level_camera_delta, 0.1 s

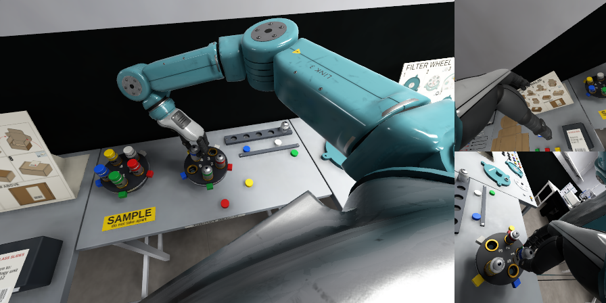R -96 419 316, 0 100 0, 87 0 -50, 24, tips 15 26 124, 24 65 125, 6 65 125. L -510 61 90, 0 100 0, 52 0 -85, 96, tips 15 12 123, 21 -106 124, 4 -106 125. Base. Head -31 54. Camera 589, 0 81 59, 100 0 0

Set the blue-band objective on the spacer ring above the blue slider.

R482520487500479500485t502519495i498491497m500490496 L500499500500500500500 B500500500 E501500
